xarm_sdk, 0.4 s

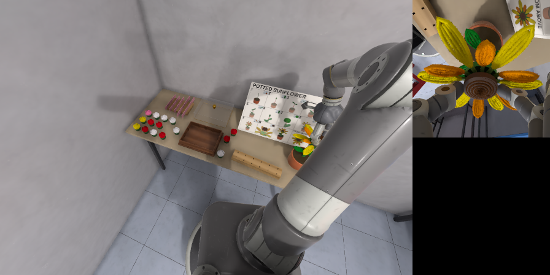R 483 -310 233, -25 -24 -94, 70 -72 -1, 51, tips 0 -39 175, 30 107 171, 0 35 178, -30 106 172. Base. Camera 13 164 811, 58 6 -81, 10 -99 0
arm.set_servo_cartesian([482.9, -310.2, 233.0, -179.6, 20.1, 44.3])
arm.set_gripper_position(284)
arm.move_thumb(0.0, -39.4, 175.4)
arm.move_index(30.3, 107.5, 170.7)
arm.move_middle(0.0, 34.7, 177.5)
arm.move_ring(-30.3, 106.0, 171.6)
base.move(0.0, 0.0, 0.0)

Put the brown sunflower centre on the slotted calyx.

arm.set_servo_cartesian([483.3, -309.6, 229.7, -179.7, 20.0, 44.3])
arm.set_gripper_position(200)
arm.move_thumb(0.0, -30.9, 173.6)
arm.move_index(30.3, 108.2, 170.0)
arm.move_middle(0.0, 22.5, 174.9)
arm.move_ring(-30.3, 107.9, 170.1)
